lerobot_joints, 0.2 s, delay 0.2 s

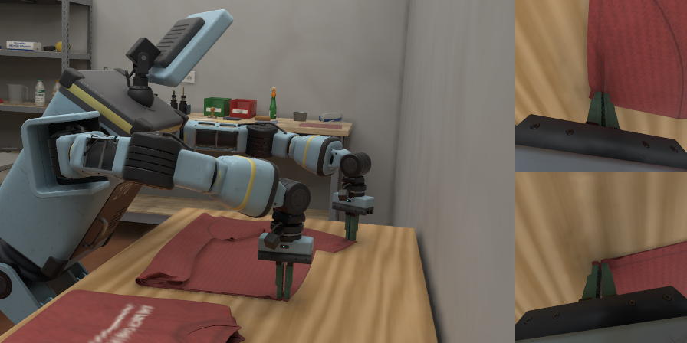R joints 131 45 -113 92 -84 74 -45, 562 -278 15, 1 0 -100, -100 0 -1, 5. L joints 120 22 -99 47 97 -82 -98, 685 252 14, 0 -1 -100, -85 53 -1, 3. Torso joints 341. Base. Camera 717 -1615 492, -16 97 -16, 98 17 5
{"right_j1.pos": 131.1, "right_j2.pos": 44.6, "right_j3.pos": -112.6, "right_j4.pos": 91.6, "right_j5.pos": -83.5, "right_j6.pos": 73.6, "right_j7.pos": -45.3, "right_grip.pos": 4, "left_j1.pos": 120.5, "left_j2.pos": 22.2, "left_j3.pos": -99.5, "left_j4.pos": 46.6, "left_j5.pos": 96.5, "left_j6.pos": -81.6, "left_j7.pos": -97.9, "left_grip.pos": 2, "t1.pos": 340.8, "forward.pos": 0.0, "left.pos": 0.0, "turn_left.pos": 0.0}

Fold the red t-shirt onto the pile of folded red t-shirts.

{"right_j1.pos": 131.8, "right_j2.pos": 46.0, "right_j3.pos": -112.9, "right_j4.pos": 94.7, "right_j5.pos": -85.8, "right_j6.pos": 72.3, "right_j7.pos": -43.1, "right_grip.pos": 5, "left_j1.pos": 121.6, "left_j2.pos": 25.0, "left_j3.pos": -99.7, "left_j4.pos": 52.7, "left_j5.pos": 95.0, "left_j6.pos": -80.4, "left_j7.pos": -93.0, "left_grip.pos": 5, "t1.pos": 340.6, "forward.pos": 0.1, "left.pos": 0.0, "turn_left.pos": 0.0}
